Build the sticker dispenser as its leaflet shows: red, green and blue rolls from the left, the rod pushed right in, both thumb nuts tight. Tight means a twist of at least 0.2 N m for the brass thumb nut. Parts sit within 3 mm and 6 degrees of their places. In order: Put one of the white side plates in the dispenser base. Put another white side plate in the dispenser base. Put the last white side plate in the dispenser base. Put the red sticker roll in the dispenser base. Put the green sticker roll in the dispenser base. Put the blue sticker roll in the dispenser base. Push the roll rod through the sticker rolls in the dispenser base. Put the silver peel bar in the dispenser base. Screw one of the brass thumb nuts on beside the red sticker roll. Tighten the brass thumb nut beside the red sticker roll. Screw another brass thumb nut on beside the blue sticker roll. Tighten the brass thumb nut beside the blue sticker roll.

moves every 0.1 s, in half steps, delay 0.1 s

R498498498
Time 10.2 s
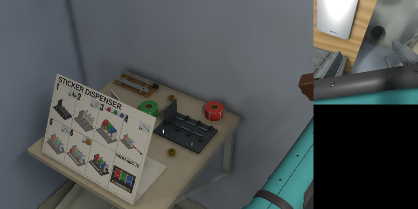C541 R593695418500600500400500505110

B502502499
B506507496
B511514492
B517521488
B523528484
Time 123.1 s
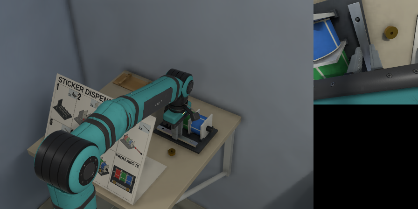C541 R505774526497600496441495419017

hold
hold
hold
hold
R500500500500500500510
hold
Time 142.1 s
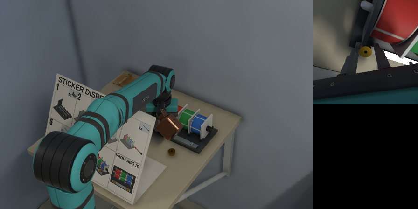C541 R493774535500600500600500496035

R500500498502416500500
R500498498502386500500
R500498498502372500500
R498498499501370498500
R498498499501368498500
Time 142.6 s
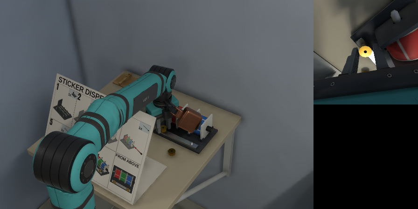C541 R493774535499600500582501557031

R498498499501368498500
R500498497502368499500
R499498498502368499500
R499498498502368499500
R500496498502370500500
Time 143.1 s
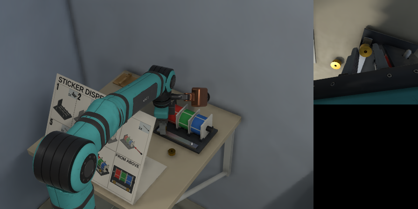C541 R493774535500600500501500600031

R500496498500370500500
R501498498500370500500
R498498499500368500500
R498498499502368501500
R499498499501368501500
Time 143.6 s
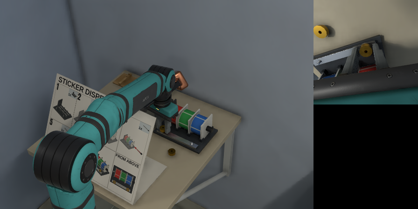C541 R493774535500600499419500559031

R499498498501368502500
R499498498503368501500
R500498498502370500500
R500498498500370500500
R500498498500370500500
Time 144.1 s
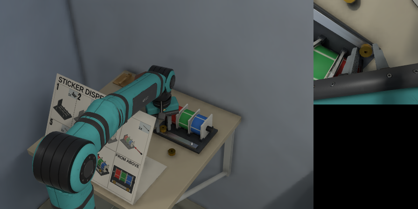C541 R493774535500600500405500469031

R500498500499376502500
R500498500499410502500
R499498499500452500481
R499498498500484500500
R500498500500504500500
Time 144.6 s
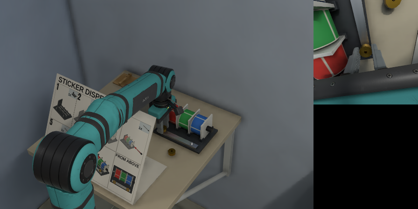C541 R493774535500600500446500416026

R499498498500544500500
R499498498500584500500
R500498500500616500500
R501498499500628500500
R501498498500630500500
